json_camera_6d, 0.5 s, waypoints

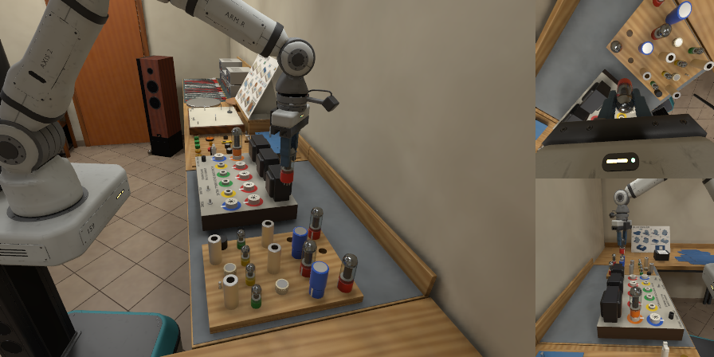R 49 -48 709, -3 88 48, -44 42 -79, 29. Base. Camera 532, 3 -88 -48
{"arm": {"position": [0.049, -0.048, 0.709], "rotation": [0.895, 0.235, -0.379, -0.445, 0.415, -0.794], "gripper": 0.029}, "base": [0.000, 0.000, 0.000]}

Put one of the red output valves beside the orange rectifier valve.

{"arm": {"position": [-0.035, -0.154, 0.854], "rotation": [0.997, 0.061, -0.051, -0.074, 0.475, -0.877], "gripper": 0.000}, "base": [0.000, 0.000, 0.000]}
